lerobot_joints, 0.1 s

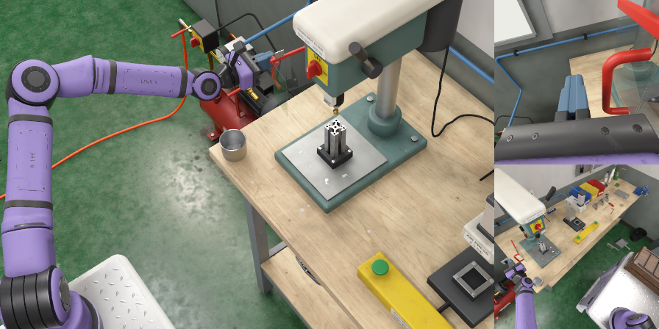R joints 27 68 -64 95 31 -24 -147, 488 -855 1125, -11 -99 -10, -99 11 0, 0. Camera -591 -167 2462, 51 -28 -81, -57 -81 -9
{"j1.pos": 26.5, "j2.pos": 67.7, "j3.pos": -64.1, "j4.pos": 94.6, "j5.pos": 30.9, "j6.pos": -24.3, "j7.pos": -147.4, "grip.pos": 0}

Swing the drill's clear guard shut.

{"j1.pos": 27.1, "j2.pos": 67.8, "j3.pos": -63.9, "j4.pos": 94.2, "j5.pos": 30.7, "j6.pos": -24.5, "j7.pos": -147.4, "grip.pos": 1}
